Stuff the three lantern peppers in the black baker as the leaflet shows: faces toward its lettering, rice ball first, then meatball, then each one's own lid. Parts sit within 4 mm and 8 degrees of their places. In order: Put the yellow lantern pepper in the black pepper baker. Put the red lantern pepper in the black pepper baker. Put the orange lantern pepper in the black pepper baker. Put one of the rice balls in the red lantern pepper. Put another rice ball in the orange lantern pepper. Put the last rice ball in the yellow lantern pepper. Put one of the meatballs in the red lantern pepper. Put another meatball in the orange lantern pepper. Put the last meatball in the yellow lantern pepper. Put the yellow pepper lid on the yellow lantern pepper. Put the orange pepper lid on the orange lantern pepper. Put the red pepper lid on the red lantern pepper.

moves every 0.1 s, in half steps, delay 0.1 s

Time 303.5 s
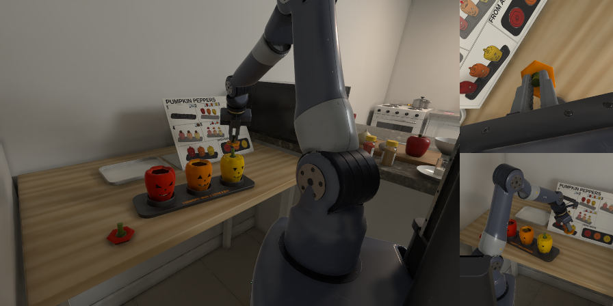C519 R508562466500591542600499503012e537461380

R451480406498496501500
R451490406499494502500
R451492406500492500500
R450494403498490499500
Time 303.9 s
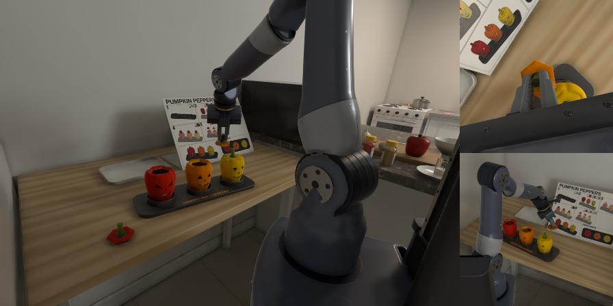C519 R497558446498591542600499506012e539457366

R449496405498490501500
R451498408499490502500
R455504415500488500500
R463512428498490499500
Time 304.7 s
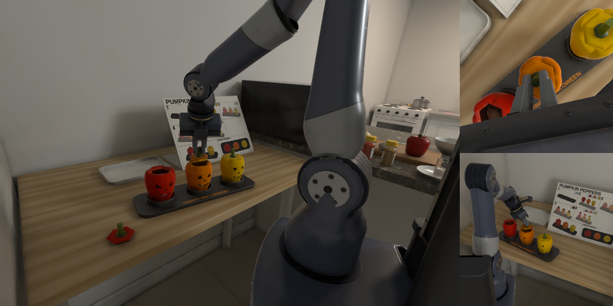C519 R481560416493591542598499518012e541454354

hold
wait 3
R501498502
hold
hold
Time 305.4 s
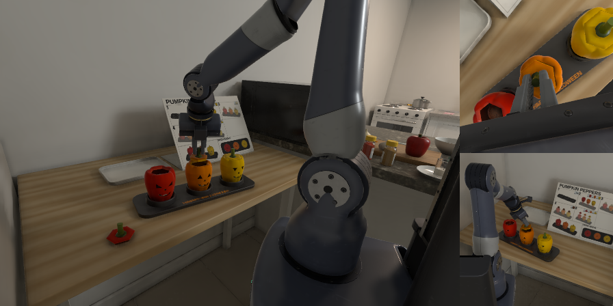C519 R481560416493591541598500518012e540454355

R500500500
hold
R500502500
R502510501
R504520501
R504520501
R502516501
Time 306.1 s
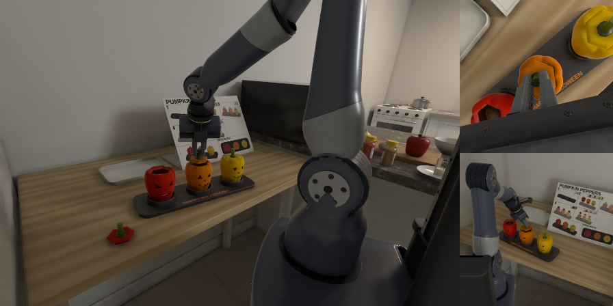C519 R481563416493591541598500518012e539455355

R502510501
hold
hold
hold
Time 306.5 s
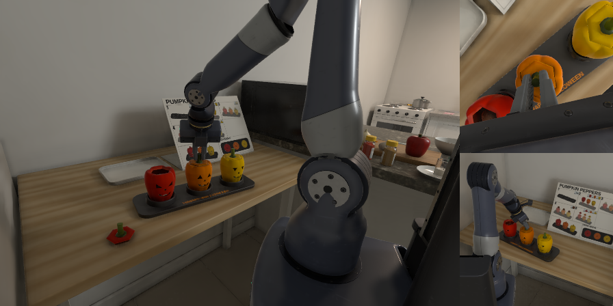C519 R481565416493591541598500518012e538455356

R500498500500500500522
hold
hold
R502500501
hold
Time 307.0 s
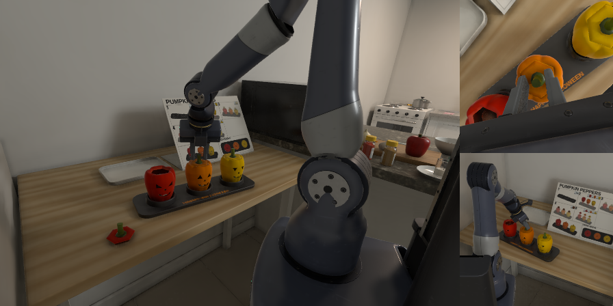C519 R481565416493591541598499518031e538455356

hold
hold
hold
R495474488500496500500
R489450474500492500500
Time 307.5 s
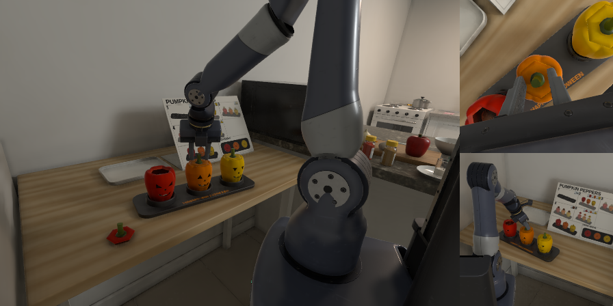C519 R481565416493591541598499518034e538455356

R477458445500484500500
R465484422498478499500
R460498411498474499500
R460504411498472499500
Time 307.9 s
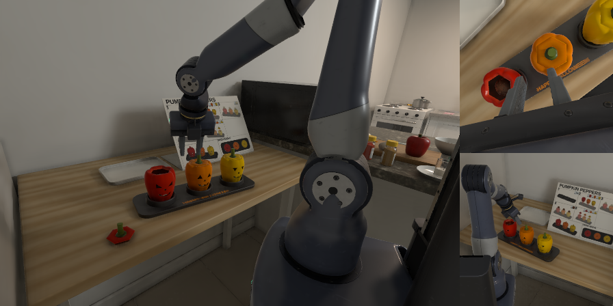C519 R475557403488591540595499531034e544454351

R459508408498472499500
R457512408498472499500
R459514408498472499500
R459514408498472499500
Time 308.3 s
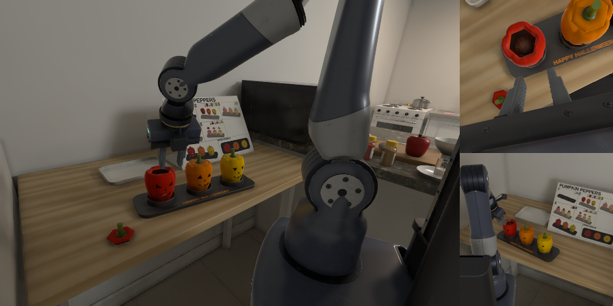C519 R466559383480591536586499550034e543454348

R459516408498472501500
R457522414498474501500
R454532417498476499500
R455540428498480499500
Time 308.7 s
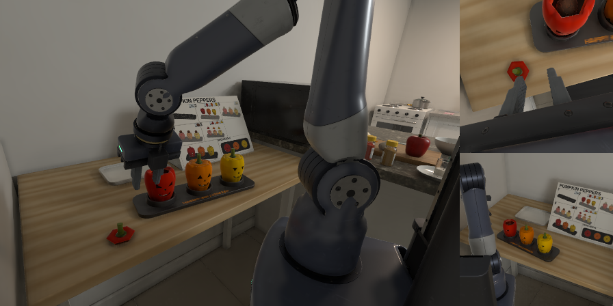C519 R456563363474591531575499567034e538454346

R460548452498486499500
R470550476
R485532493498498501500
hold
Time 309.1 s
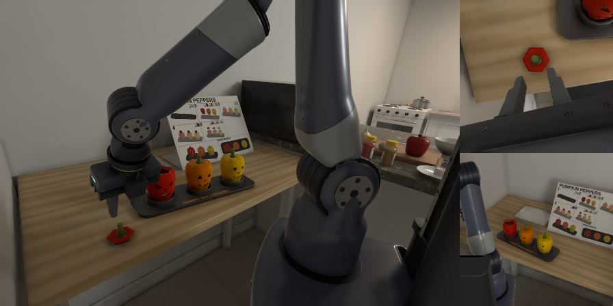C519 R448573354472592529569498573034e524458343

hold
hold
R487528515
R475556528
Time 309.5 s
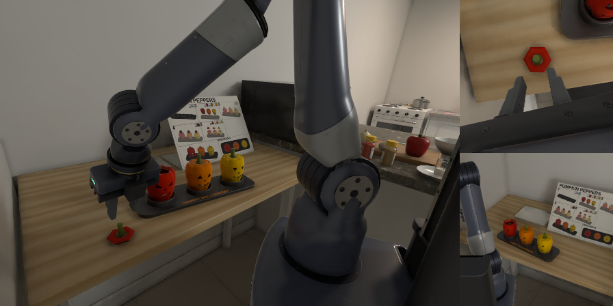C519 R448574354471592528568500573034e523458343

R475564528
R482552519500500500500
R487540515
R493528510
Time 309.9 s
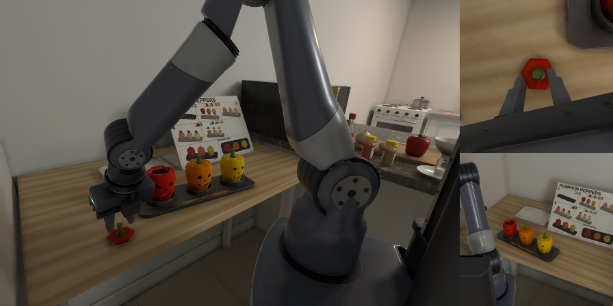C519 R443587360472592528569499573034e510464344

R498514506
hold
hold
hold
hold
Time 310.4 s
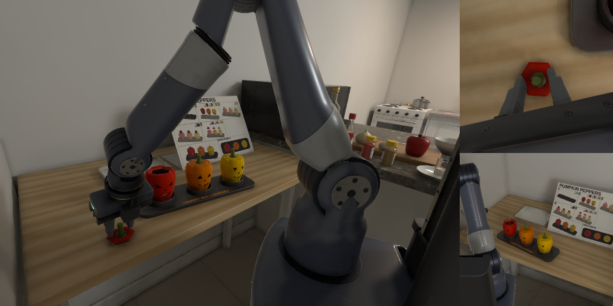C519 R442590360472592528569499573034e506466345

R502500501500500500474
hold
hold
hold
hold
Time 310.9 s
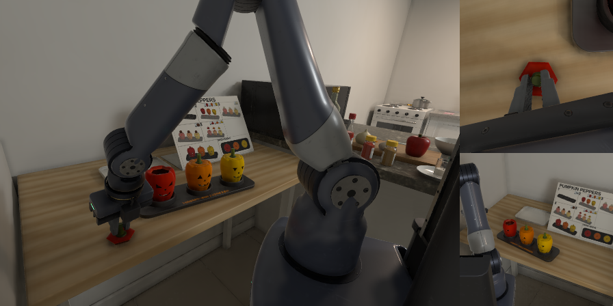C519 R442590360472592528569499573014e506466345

hold
R499494502
R499472502500496500495
R501446502500492500504
R506424508500488500500
